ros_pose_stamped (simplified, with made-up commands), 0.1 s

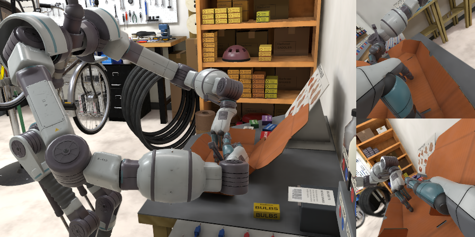R 693 -94 62, -72 54 -45, 55 83 11, 12, tips 89 108 107, 41 136 147, 8 144 156. L 655 73 19, 1 0 -100, -7 100 0, 79, tips 21 10 152, 21 -126 154, 9 -54 93. Base. Camera 993 -1142 591, -36 87 -32, 93 37 -6
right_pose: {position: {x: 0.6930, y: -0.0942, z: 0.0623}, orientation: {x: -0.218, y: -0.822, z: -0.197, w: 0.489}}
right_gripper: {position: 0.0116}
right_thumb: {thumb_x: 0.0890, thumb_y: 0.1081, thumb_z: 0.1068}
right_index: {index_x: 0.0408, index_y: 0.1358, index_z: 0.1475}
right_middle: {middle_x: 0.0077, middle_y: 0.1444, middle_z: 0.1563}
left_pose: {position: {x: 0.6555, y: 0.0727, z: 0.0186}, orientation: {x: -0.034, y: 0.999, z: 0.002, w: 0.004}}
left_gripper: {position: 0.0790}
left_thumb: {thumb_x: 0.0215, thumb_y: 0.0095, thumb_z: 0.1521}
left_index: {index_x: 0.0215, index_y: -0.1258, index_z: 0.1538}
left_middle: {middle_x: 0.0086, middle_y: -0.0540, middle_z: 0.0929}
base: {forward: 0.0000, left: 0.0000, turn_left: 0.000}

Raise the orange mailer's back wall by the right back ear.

right_pose: {position: {x: 0.6867, y: -0.0985, z: 0.0531}, orientation: {x: -0.193, y: -0.831, z: -0.196, w: 0.484}}
right_gripper: {position: 0.0111}
right_thumb: {thumb_x: 0.0888, thumb_y: 0.1083, thumb_z: 0.1063}
right_index: {index_x: 0.0410, index_y: 0.1351, index_z: 0.1471}
left_pose: {position: {x: 0.6525, y: 0.0767, z: -0.0023}, orientation: {x: -0.026, y: 0.999, z: 0.027, w: -0.002}}
left_gripper: {position: 0.0642}
left_thumb: {thumb_x: 0.0213, thumb_y: 0.0045, thumb_z: 0.1531}
left_index: {index_x: 0.0264, index_y: -0.1084, index_z: 0.1576}
left_middle: {middle_x: 0.0087, middle_y: -0.0540, middle_z: 0.0930}
